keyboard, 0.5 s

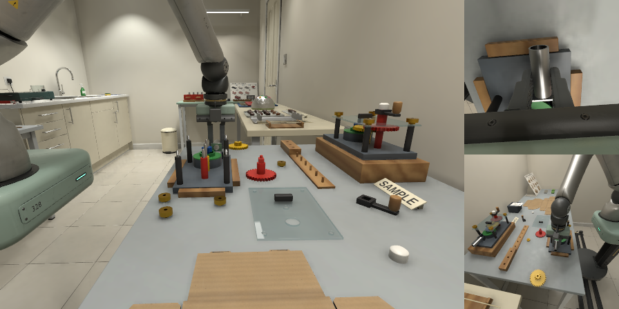R -49 174 718, -1 100 2, 100 0 3, 21. Base. Camera 1029, 0 28 96, 100 1 0

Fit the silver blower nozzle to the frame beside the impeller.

> f7 x21
